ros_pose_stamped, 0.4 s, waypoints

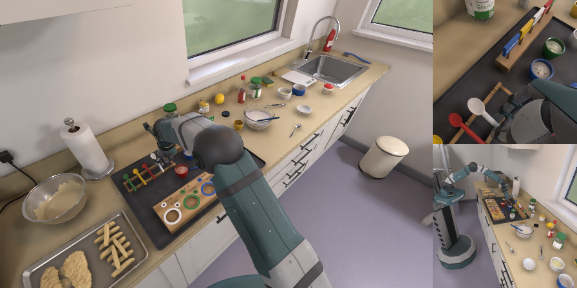R 604 401 73, -20 58 -79, 61 -55 -57, 4, tips 16 37 124, 23 57 125, 7 56 125. Base. Head -2 44. Camera 22 171 752, 71 -2 -70, -3 -100 0
pose: {position: {x: 0.6037, y: 0.4006, z: 0.0727}, orientation: {x: -0.881, y: -0.341, z: -0.011, w: 0.327}}
gripper: {position: 0.0041}
thumb: {thumb_x: 0.0156, thumb_y: 0.0370, thumb_z: 0.1243}
index: {index_x: 0.0235, index_y: 0.0566, index_z: 0.1254}
middle: {middle_x: 0.0066, middle_y: 0.0557, middle_z: 0.1255}
base: {forward: 0.0000, left: 0.0000, turn_left: 0.000}
head: {pan: -0.028, tilt: 0.777}

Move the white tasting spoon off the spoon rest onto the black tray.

pose: {position: {x: 0.5456, y: 0.3722, z: 0.0933}, orientation: {x: -0.828, y: -0.355, z: -0.209, w: 0.382}}
gripper: {position: 0.0000}
thumb: {thumb_x: 0.0161, thumb_y: 0.0427, thumb_z: 0.1227}
index: {index_x: 0.0230, index_y: 0.0538, index_z: 0.1246}
middle: {middle_x: 0.0062, middle_y: 0.0536, middle_z: 0.1240}
